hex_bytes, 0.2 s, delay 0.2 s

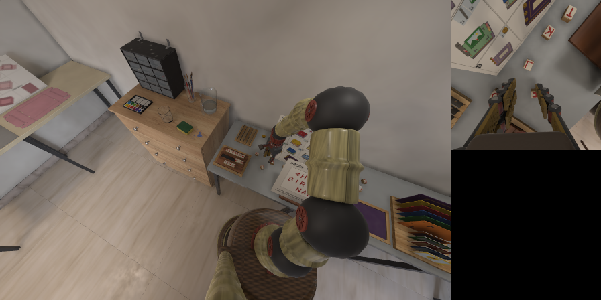R 282 870 449, 4 100 0, 26 -1 -97, 38. Base. Camera 960, 0 86 50, 100 0 0

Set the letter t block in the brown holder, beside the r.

98382A83D7B9818C12B5B800800800
